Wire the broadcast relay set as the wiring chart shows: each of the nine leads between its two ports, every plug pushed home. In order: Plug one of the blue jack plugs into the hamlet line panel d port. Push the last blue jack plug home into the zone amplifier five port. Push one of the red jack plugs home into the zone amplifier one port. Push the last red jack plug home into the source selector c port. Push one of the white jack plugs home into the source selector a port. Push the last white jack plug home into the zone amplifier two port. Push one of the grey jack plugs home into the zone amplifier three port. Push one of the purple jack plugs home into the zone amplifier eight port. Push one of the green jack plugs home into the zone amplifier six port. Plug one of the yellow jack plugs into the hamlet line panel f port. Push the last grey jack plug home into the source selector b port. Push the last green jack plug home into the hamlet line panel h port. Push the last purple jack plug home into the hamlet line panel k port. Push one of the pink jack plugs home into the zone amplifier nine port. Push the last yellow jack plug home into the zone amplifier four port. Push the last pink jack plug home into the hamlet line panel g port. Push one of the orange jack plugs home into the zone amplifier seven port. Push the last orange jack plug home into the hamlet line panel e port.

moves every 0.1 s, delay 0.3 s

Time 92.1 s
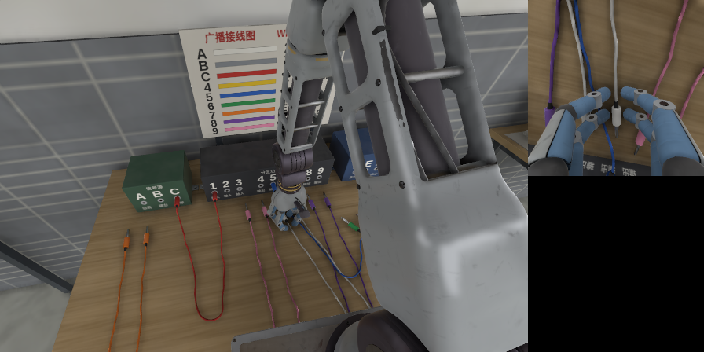C547 R517656351502600496411500454012t518486646i518514647m482518646r482483646e522501332 E490547

Rt500505500i500494499r500505500
Rt500505500i500494499m500495500
Rt500505500i500494499r500505500
Rt500506499i500494499m500495500
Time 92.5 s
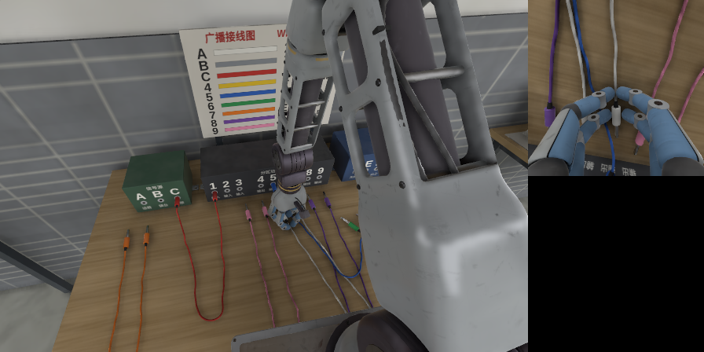C547 R517656351502600496411500454000t518492647i518508647m482516646r482486646e522501332 E490547

Rt500503499i500497499m500499500r500501500
Rt500514492i500479489m500482492r500518492
Rt500525485i500464476m500466481r500534481
Rt500533477i500455464m500457471r500543470
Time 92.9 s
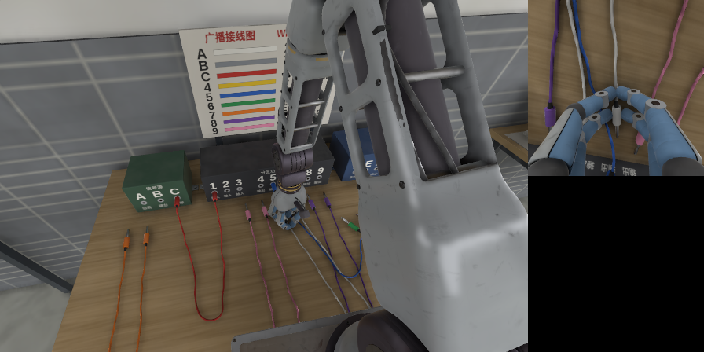C547 R517656351502600496411500454000t518494648i518507648m482514647r482487647e522501332 E490547

Rt500531479m500459472r500542471
hold
hold
R503498494
